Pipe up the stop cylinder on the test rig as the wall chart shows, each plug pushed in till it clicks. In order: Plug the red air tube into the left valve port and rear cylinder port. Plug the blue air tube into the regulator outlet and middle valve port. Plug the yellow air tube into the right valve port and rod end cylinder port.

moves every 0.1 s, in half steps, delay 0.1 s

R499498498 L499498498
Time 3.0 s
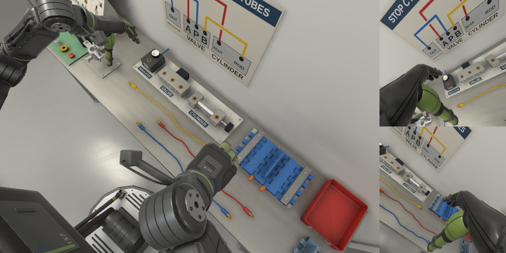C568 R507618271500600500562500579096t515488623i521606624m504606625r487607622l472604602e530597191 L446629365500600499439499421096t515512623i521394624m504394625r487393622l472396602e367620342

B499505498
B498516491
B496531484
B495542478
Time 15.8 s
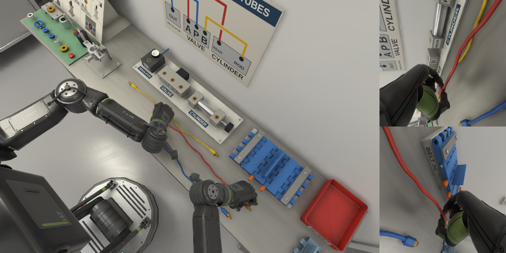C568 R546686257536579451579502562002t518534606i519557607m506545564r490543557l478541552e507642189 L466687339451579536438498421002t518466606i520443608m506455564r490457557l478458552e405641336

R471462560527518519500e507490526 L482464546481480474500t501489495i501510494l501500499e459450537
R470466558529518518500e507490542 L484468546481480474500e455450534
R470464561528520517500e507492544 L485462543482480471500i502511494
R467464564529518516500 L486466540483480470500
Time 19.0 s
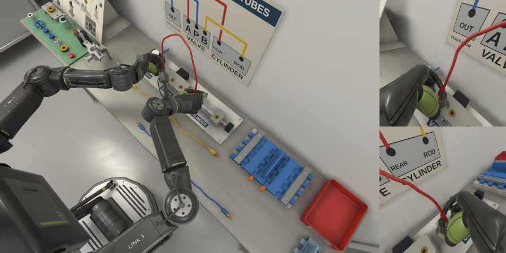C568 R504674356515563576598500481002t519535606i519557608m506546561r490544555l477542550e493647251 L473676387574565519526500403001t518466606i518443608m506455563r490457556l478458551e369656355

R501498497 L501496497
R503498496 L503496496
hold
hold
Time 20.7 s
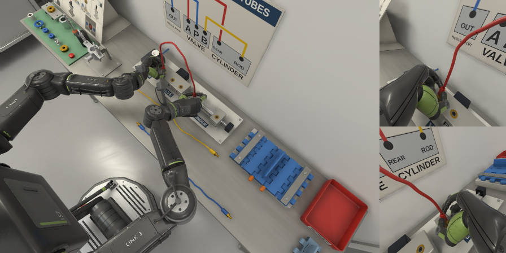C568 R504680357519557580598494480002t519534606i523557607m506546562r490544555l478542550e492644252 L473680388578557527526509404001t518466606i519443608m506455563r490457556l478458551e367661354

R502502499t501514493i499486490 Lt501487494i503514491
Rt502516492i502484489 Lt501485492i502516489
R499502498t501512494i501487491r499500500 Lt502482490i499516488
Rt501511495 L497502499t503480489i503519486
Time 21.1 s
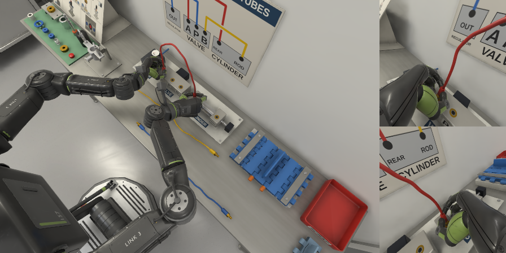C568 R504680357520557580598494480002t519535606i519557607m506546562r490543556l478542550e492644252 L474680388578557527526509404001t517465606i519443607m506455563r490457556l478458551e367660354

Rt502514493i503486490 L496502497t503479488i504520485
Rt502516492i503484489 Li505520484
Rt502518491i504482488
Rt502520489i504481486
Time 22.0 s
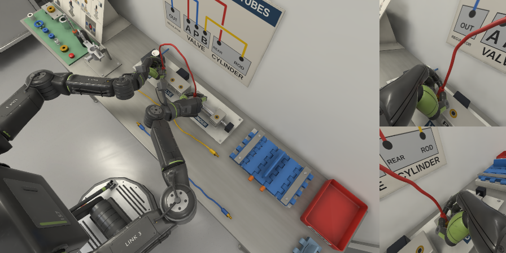C568 R505680357520557580598494480001t519535606i519557607m506546562r489543556l478542550e492644252 L474680388578557527526509404001t517465606i519443607m506455563r490457556l478458551e367660354

R493514499e495498507 L500514496
R492520498e494494510 L498520497
R492522498e495496507 L498524497
R490528499 L498528497
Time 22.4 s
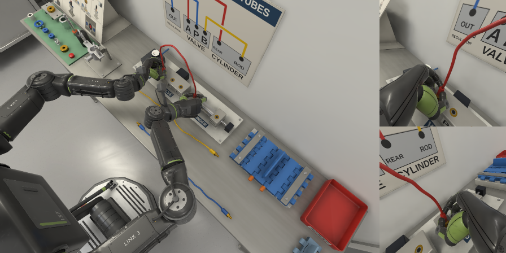C568 R504682356520557580598493480001t520535606i519557607m506546562r489543556l478542550e492642253 L474681387578556527526510404000t517465605i519444607m506455563r490457556l478458551e367661353

R491530500 L498532497
R491530500
Rt500521487i504479486 Lt502479488i504520487
hold
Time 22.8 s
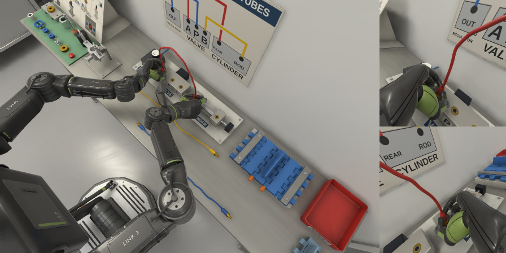C568 R504683357521556580598493480001t521536606i519558608m506546562r489543556l478542550e491643253 L474683387578556527526510404000t518464604i519443607m506455563r490457556l478458551e367662353

hold
hold
R496506500 L497506499
R498494501 L497494499
R498492501 L498492501
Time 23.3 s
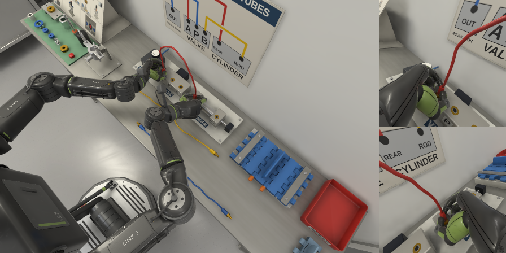C568 R504683356520557580598493480001t521536606i519558608m506546562r489543556l478542550e491642253 L474683387578557527526509404000t518464605i519443607m506455563r490457556l478458551e367662353

L497492499
hold
Rt500517490i504482488
Rt499512493i502487492 Lt502484490i503516489
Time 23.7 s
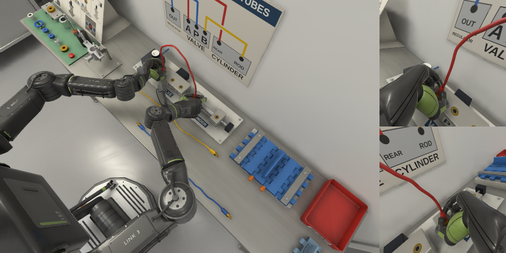C568 R504683357520558579598494480001t520536606i519558608m506546562r489543556l478542550e492642253 L474682387578557526526509404000t518464605i519443608m506455563r490457556l478458551e367662353

R496498497t500504498i501495498 L499496498t501494497i501506497
R498500497t501499500i500501500 L499498498t500501500i500499500
Rt501497500i498503500 Lt500503500i500497500
R502502495t500495500i499505499e499494503 L498500497t500505500i500496500
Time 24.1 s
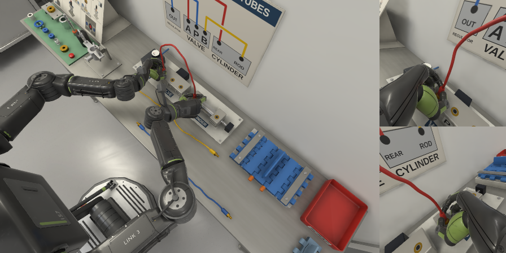C568 R504683357519557580598494480003t520535606i519559609m506546562r489543556l478542550e492642253 L474682388578557527526509404002t518466606i519441609m506455563r490457556l478458551e367662353

Rt498492500i498509499m500499505r500498504l500498504e499484503 L496500497t500509500i499490499m500501505r500501502l500501501
R498496492t497490501i498507499m500499506r500499504l500499503 L493498495t499508501m500502507r500502506l501502505
R494490481t497496500m500498508r501498507l501498506 L481490490t500503501i499495500m500502508r500501504l500501504
R491488468t498498500i499502500m500499507r500500504l501499503 L468488484501500502500t500502500i499498500m500500506r500501503l500501503
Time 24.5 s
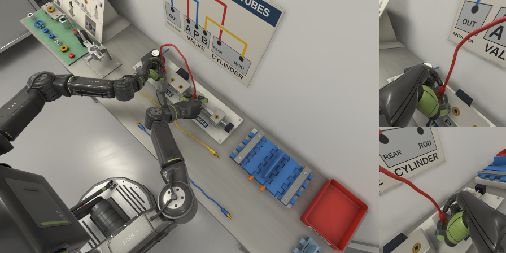C568 R504683356519557580598494480016t518525607i517567608m506544567r490542559l478540553e492639252 L473682387578557526526509404015t517474606i518432608m506457568r490459560l479460554e365662354

R487482457495498498500r500500504l500500502 L457482476501502506500m500499504r500500502l500500502e465486511
R482478448487494498500i500501500m500500503r500500502l500500502 L446478473502506512500e457478513
R482476439478490494500r500500502 L439476472506510522500m500500502r500500502l500500502e451470514
R482478435470486492500m500500501r500500502 L439478470508514530500m500500501r500500502l500500502
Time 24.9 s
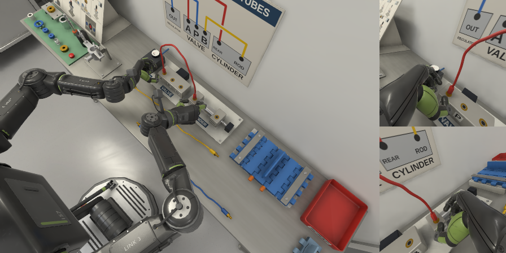C568 R501680348518561577598492483016t517525606i517569608m506543573r490541564l478540556e496636247 L464679383576560526524511404016t518475606i517431608m506456573r490459562l478460556e359660356

R492482429468484493500l501500502 L451482466507518533500r500500502
R504490422468482493500r500499501 L464490461504520532500r500500502
R518502414469480494500r500499501 L482500455504522532500l501500501
R528508411469478494500e525472413 L493506451506524531500r500501501
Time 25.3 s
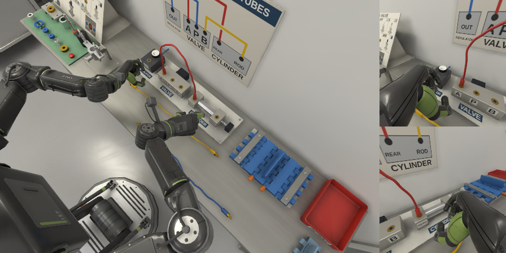C568 R500677330514577562598483500016t517525606i517569608m506543574r490541566l479539559e502626231 L452677375561577519506520402017t518476606i517431608m506457574r490459565l478460558e350653358

R534510410470476496500e521476406 L497510446505524529500r500501501
R536510409470476496500e515484404 L499510445505524529500l500501501
R536510409472476495500e510488403 L500510447503524530500
R533510408472476495500 L500508447503524530500
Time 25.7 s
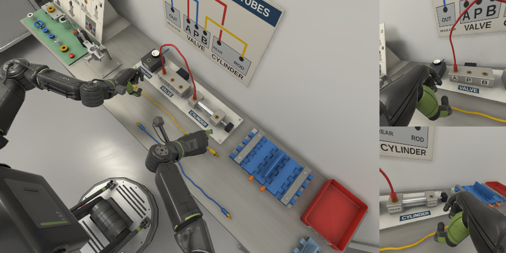C568 R506680312508587548596481518016t517525606i517569608m506543574r490540566l479540559e505622215 L451679365548587513486522403017t518476606i517431608m506457574r490460566l479461559e352650358

R533508408469476494500 L499506445503524530500
R535506407469476494500 L497506446503524530500
R534506405469476494500 L497506446503526530500e533474498
R532506406472476495500 L499504445504526528500
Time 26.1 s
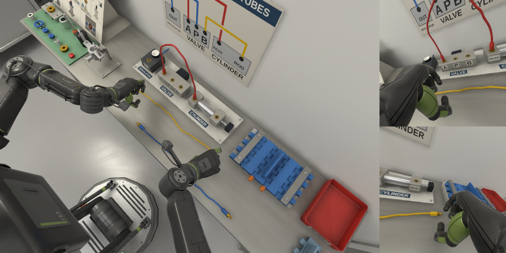C568 R515682289505596527589484542016t517525606i517569608m506543574r490540566l479540559e505622189 L451682352526596508461518409017t518476606i517431608m506457574r490460566l479461560e360645358

R533506408472476495500e483530416 L498504444504524528500
R532506411471478493500e481532426 L499504445504524528500
R531510416474480494500 L498508451503520526500
R525512426477482497500 L496514456501516522500
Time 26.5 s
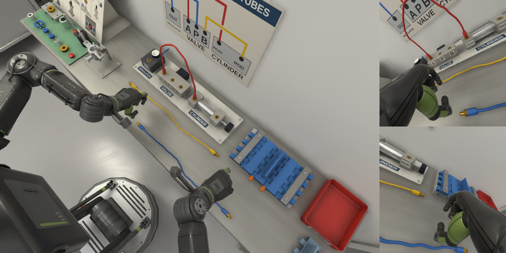C568 R522684271506599510581489557016t517525606i517569608m506543574r490540566l479540559e502627175 L450683341510599507444512418017t518476606i517431608m506457574r490460566l479461560e366642357

R521514435482486496500 L497514463501514518500
R519516444485488497500 L498516467502512512500
R518516446487490498500 L497518470501510511500
R516516450489492497500 L496518472501510511500
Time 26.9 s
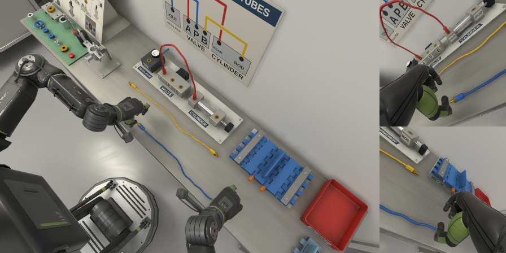C568 R528688256508600497574496567016t517525606i517569608m506543574r490540566l479540559e497632164 L450686332497600508435504424017t518476606i517431608m506457574r490460566l479461560e373642355

R511512462492494498500 L497512479500508509500
R507506475495494498500 L498506485501504506500
R503502489 L498502492
hold
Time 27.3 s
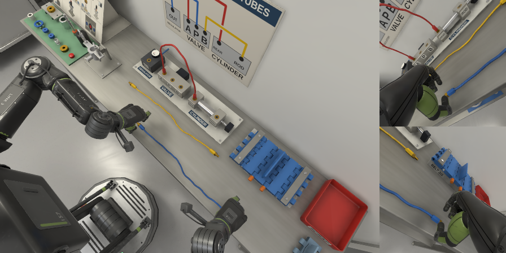C568 R531691247510599491570500572016t517525606i517569608m506543574r490540566l479540559e494636159 L450690327490599510430500428017t518476606i517431608m506457574r490460566l479461560e377642354

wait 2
R497496499
hold
L497500502
hold
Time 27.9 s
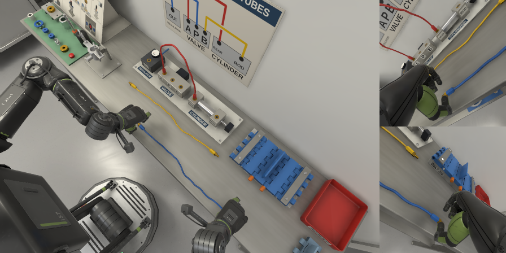C568 R531691247510599491570500572016t517525606i517569608m506543574r490540566l479540559e493636159 L450690327490599510430500428017t518476606i517431608m506457574r490460566l479461560e377642354

hold
hold
R492514502497502502500 L499518498497500502500
R489528504493502504500 L502538499495500503500
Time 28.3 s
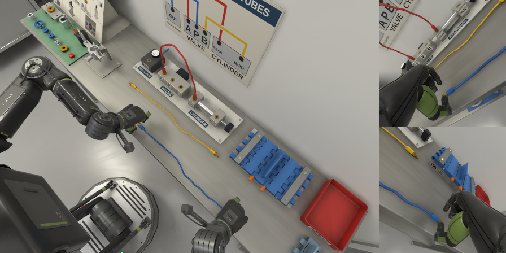C568 R531692247509599490570501571016t517525606i517569608m506543574r490540566l479540559e494636159 L450691327489599509430499428017t518476606i517431608m506457574r490460566l479461560e377643354

R493528504 L502536499
R497522502 L500524500
R497514499 L499514498
R496508497t500505500i500495500 L497508499t500495500i501505500
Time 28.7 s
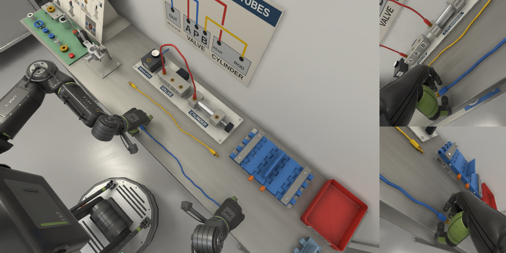C568 R530698247508599488570503571016t517525606i517569608m506543574r490540566l479540559e495636161 L450698327488599507430497428017t518476606i517431608m506457574r490460566l479461560e377647353

R497508499 L497510499
R497510502i501495500 L497512499i501505500
R498508501i501495500 L497508499i500505500
R496506497i500496501 Lt500499500i500504500
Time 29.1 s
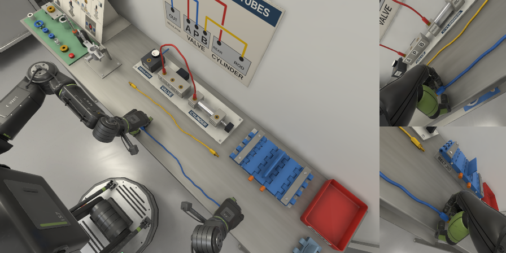C568 R530699248508599488570502571009t517530606i518564607m506543574r490540566l479540559e495636161 L450699327489599508431498428009t518471606i518436607m506457574r490460566l479461560e377648353

Rt500501500i500496501 Lt500498501i500504501
Rt500503500i500496501 Lt500497500i500504501
Rt500504500i500496501 Lt500496500i500504501
R495506496496502500500t500504500i500496501 L495504498500502504500t500496500i500504501
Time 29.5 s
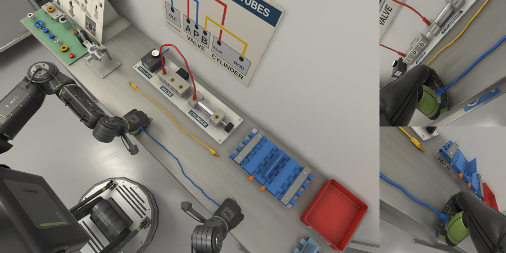C568 R530699248509599489570502571005t517532607i518559607m506543574r490540566l479540559e495636161 L450699327489599508431498428005t517468607i518441607m506457574r490460566l479461560e377648353

R496506497487500489500t501500499i500499500 L496504497511502515500t500500499i500501500
R495506498477500479500t501502498i501498499m500500499r500500498l500500499 L497504499521500525500t500498498i500502498m500500498r500500498l500499498
R495506498470500475500t501505497i501496498m500500497r500500497l500500497 L497506499527500528500t501495497i501504498m500500497r500500497l501500497e559476474
R496506497469500474500e523492545 L497504499527502528500m500500497e558464468
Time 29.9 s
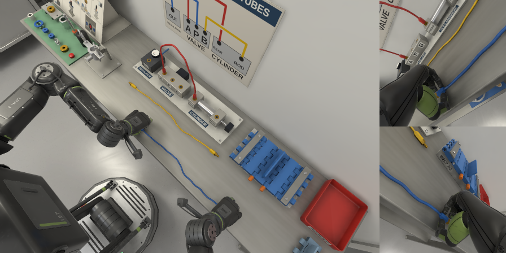C568 R530699247521595476571502571003t518533606i519559606m506544573r490540565l479540558e498634167 L450699328476595520430498428003t517467606i519442606m506456573r490460564l479461558e386645350

R495504498468500472500t500505498i500495499m500500497r500500497e525502548 L496504497527502528500t501495498i501505499m500500497r500500497l501499497e563460465
R495504498469500474500m500500497r500500497l501501498 L496504497527500531500m500500497r500500497l501500497
R496506497471498473500m500500497l501501498 L497506499527500531500m500500497e558470456
R496506497471498473500t501505498m500500497r500500497l501501498 L496506500528500530500m500500497r500500497l500500498e560456448
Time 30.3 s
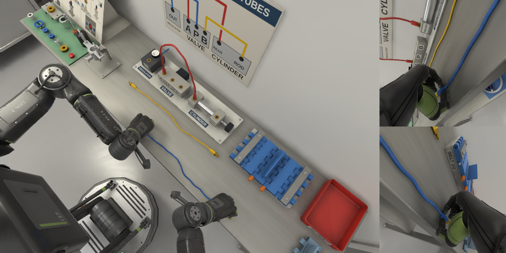C568 R531698247540581458570502571002t517534606i518558606m507544569r490540561l479540555e503634177 L450698328457582538430497428002t518466605i519442606m507456569r490460561l479461555e398637342

R496506497469500474500m500500497l500500498 L496506500528500530500e557460445
R499506498468500472500m500500497r500501497l500500498 L497506502528500530500m500500497r500499497l500500498
R499504498470500471500 L497506502526502529500
R497502499472500474500m500500497r500501498l500501498 L497504502525502527500m500500497l500499498
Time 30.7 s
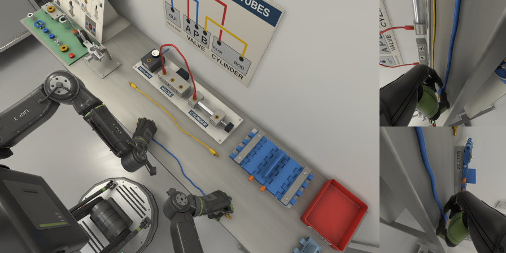C568 R531698246555561444570502571002t517534605i518558607m507544565r490541558l479541553e507633190 L449698328443562554430498428002t518466605i519442606m507456565r491460558l479461553e409632331

R499494498 L497496502m500499498r499499499
R499482498496500497500 L495484503502500503500
R498468497510502510500t500503499m500501499r500501499l500501499 L494468501490498490500e482470517
R496460497520502519500t500501500i501497499 L493460499482498480500t500498499i500503499m500499499r500499499l500499499e471456526
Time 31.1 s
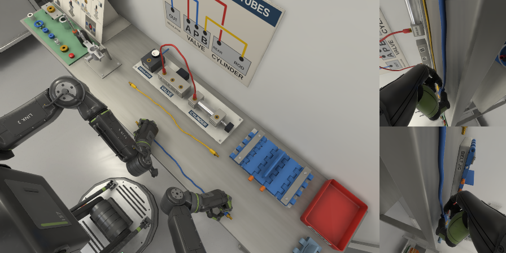C568 R531695246557558441571503571002t518534606i518558607m507544563r490541557l478542551e507632191 L449695328440558555430497428002t518466606i519442607m507455564r490459557l479459552e409630330

R496472497515500515500m500501501r500501500l500500501 L495472498487500485500r500498499l500499500e477468520
R497488499i500498499m500500503r500500501l501499502 L497490499494500494500t499500500i500502500m500500501r500499501l500500501
R500498500r500500502 Lm500501503
L499500503r500501502l501501502
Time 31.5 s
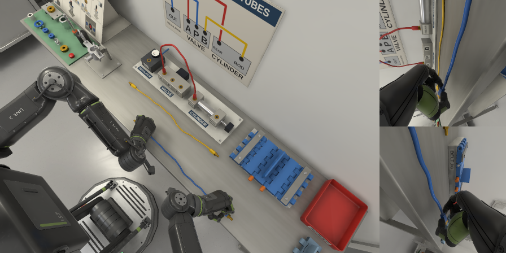C568 R531692246553565445570503571003t518533606i518558607m507544565r490542558l479541553e505631186 L449692328445566551430497428003t518467606i518442608m507455564r490458557l478459552e407626332

Lt500498499i501503499
hold
R496496500 L494496501
R496496500
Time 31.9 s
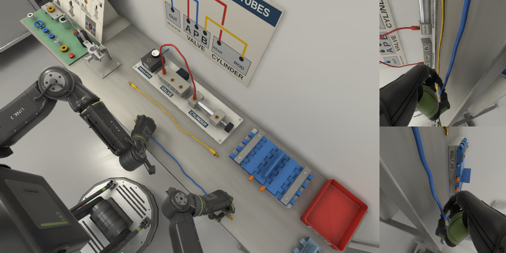C568 R531692246553565445570503571003t518533606i518558607m507544566r490542559l479541553e505631186 L449692328445566551430497428003t518467606i519442608m506456566r490459559l479460553e406626333

L496498500
hold
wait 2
R492492511504504503500t500504498i501495498m500500501r500500501l500499501 L494492510495498496500t500495498i500505498m500500501r500500501l500500501e493488504
R489484525508508507500t500508496i502492496r499500500 L490486524492496491500t501491496i501509496e476474518
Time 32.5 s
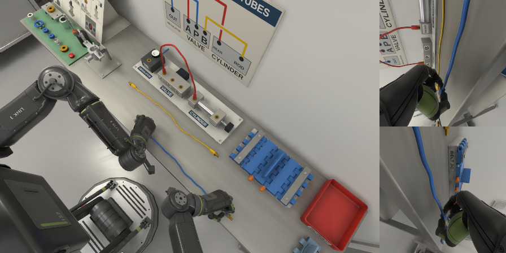C568 R531692246552565445571503571003t518533606i518558607m507544566r490542559l479541553e506630187 L449692328445566551430497428003t518467606i519442608m506456566r490459559l479460553e405625333

R483474544514512513500t500510495i502491495m500500499r499501499l500500499 L485476543487492485500t501488494i502511494m500500499r500499499l500499499e458464531
R479468560521516518500t500511495i502490495m500500498r500501498 L481470556482488480500t501489494i502510494m500499497r500499498e441466542
R473466570525518520500m500500497r500501498l500501498 L480466562480486477500t501488494i502510494m500500497r500499497l500499498
R472464573527518519500r500501498 L481464561479486475500m500500498l500499498
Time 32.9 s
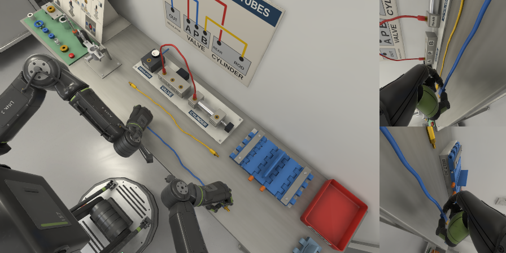C568 R527687257539577450577502563002t517534606i520557607m507544565r490543558l478541553e507627195 L446687338450577539435497424003t518467606i519443608m507455564r490458558l478459553e393618342

R470464574527518519500m500501498l500501499 L483464560479486475500m500500499
R469466575528518517500e498480554 L485466559481486474500
R468468578528518517500 L487466558483486473500
R465466581529518516500 L487468558482488471500
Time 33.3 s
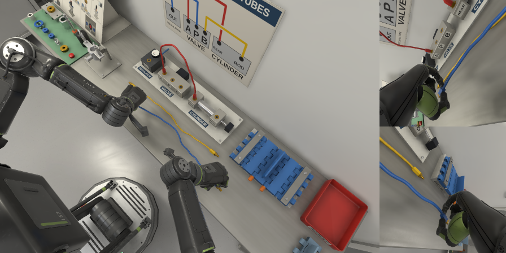C568 R520681274521590462585502553002t517535606i520557608m507545563r490543556l478542551e506623206 L443681350463590522444497418002t518466606i521443608m507455563r490457556l478458551e376618351

R463468581529518516500 L487470555483488470500
R461470582530518513500t502511495i501489493 L491470553484486472500
R462472583530520513500t502513493i501487491 L493472550484486472500
R460474584532520512500t502515492i501485490 L493474550484486472500
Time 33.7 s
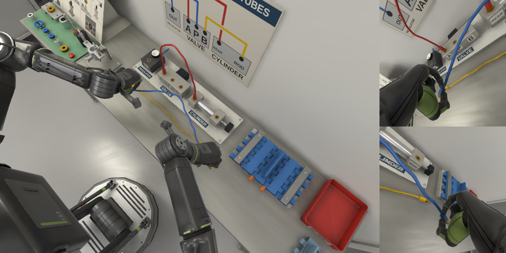C568 R511675293506598481591502541001t517535606i522557608m507545562r490543556l478542551e505622219 L442674362482598508452498413002t518466606i521443608m507455563r490457556l478458551e362620355

R458476585531518510500t503517490i501483488 L494476547486486471500
R457478586532518507500t503519489i502481487 L496476546488486470500
R455482587532518507500t503521487i504480485 L498480545490486469500
R454486590533518506500 L499486544490486469500
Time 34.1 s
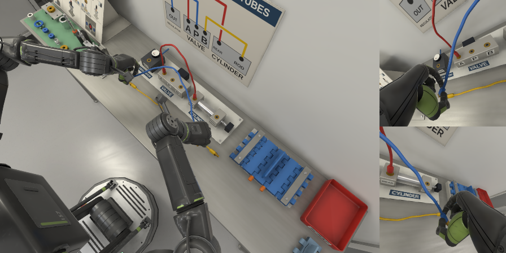C568 R503671310498600500596502529001t518535606i518557607m507545562r490543556l478542551e502622228 L442670371500600498460498409002t518466606i521443608m507455563r490457556l478458551e355622357

R454494590533518506500 L501494543490486469500
R452500591532518505500 L502500540490486469500
R452504591533518502500 L503504537490488469500t502489495i500511493
R451504589533518502500 L504506537492488470500
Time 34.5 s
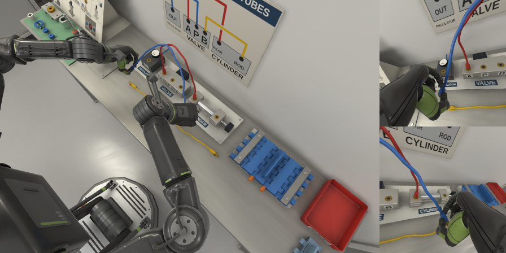C568 R493670331494597524599502516001t518535606i519557607m507545562r490543556l478542551e497624242 L443669380524597491469499405002t518466606i521443608m507455563r490457556l478458551e347627358

R451506589533518502500 L505506534494486469500
R453506588532518500500 L507506533494486469500
R451508589531516499500 L509506532495488471500
R451508589532516496500 L510508531495488471500
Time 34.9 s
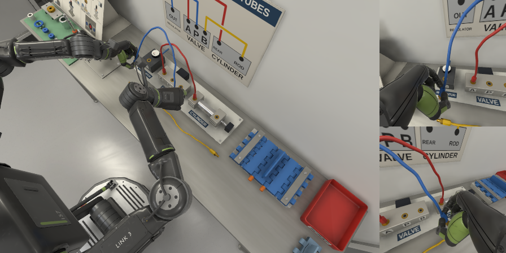C568 R481671355499587549600501500001t518535606i519557607m507545562r490543556l478542551e483630261 L445671390548587489480499402002t519467607i518443608m507455563r490457556l478458551e340634358

R462508579530516497500 L511510528496488472500
R475508567528514496500 L513508527497488474500
R497508548523512496500 L518506524499490478500
R514506533520510495500 L523508521498492480500e514514501
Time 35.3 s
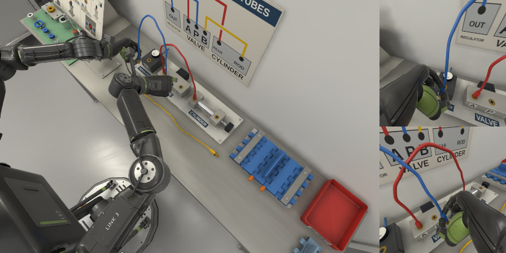C568 R474673372507575566599501489001t518535606i519557607m507545562r490543556l478542551e471635272 L449673397565575492488500401002t519466607i518443608m507455563r490457556l478458551e340639358

R523508524517510497500 L525508520500494484500
R522508520514508497500t502516491i504482488r500500499l500500499 L522508520499494487500
R517504514512506498500t501512494i503486491m500500499r500501498 L517504514499494489500
R511502508508504498500t500508497i502489494 L509502509501496493500
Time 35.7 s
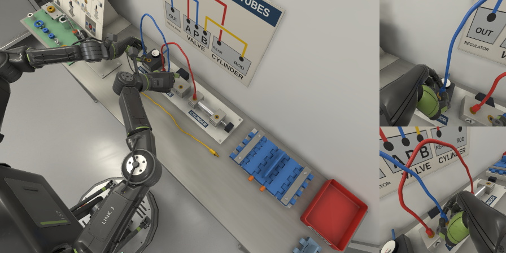C568 R478675378513567573598500482001t518535606i518557608m507545562r490543556l478542551e467639274 L454675402574567494493500400002t519467607i519443608m507455563r490457556l478458551e343642359

L505498502502498495500
Ri502489493r500500501
hold
hold
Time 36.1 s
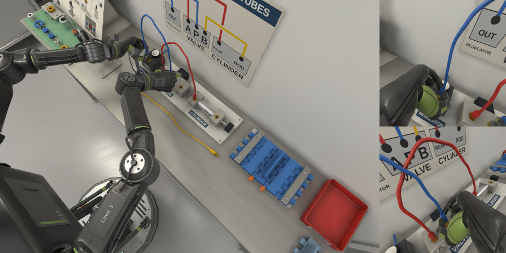C568 R479676379514565574598500481002t518535606i518557608m507545562r490544555l478542550e466639275 L455676403576565496494500400002t519467607i519443608m507455563r490457556l478458551e343643359

hold
hold
R504498495 L503498496
hold
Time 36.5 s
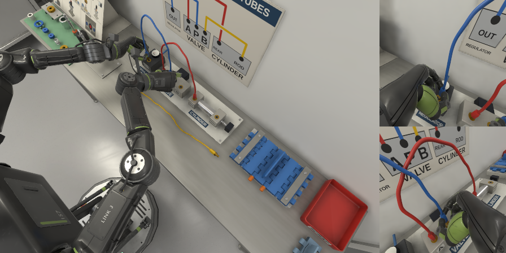C568 R479676379514565574598500481002t518534607i518557608m507545562r490544556l478542550e466639274 L455676403576565496494500400002t519467607i519443608m507455563r490457556l478458551e344643359

hold
L501496497
hold
hold
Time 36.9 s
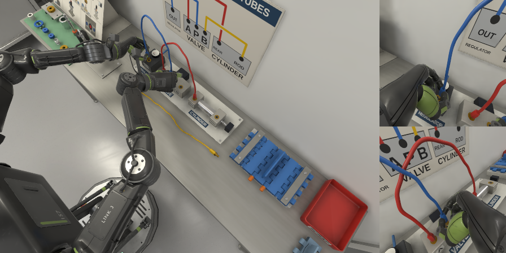C568 R480676379514565574598500481002t518534607i519557607m507545562r490544556l478542550e467639274 L455676403576565496494500400002t519467607i519443608m507455563r490457556l478458551e344643359

R500500496505502497500 L499500498503500501500
R502506495511502491500 L500502500506500503500
R503512496515500489500 L499506503508500502500
R503514496515498489500 L499508503508500502500
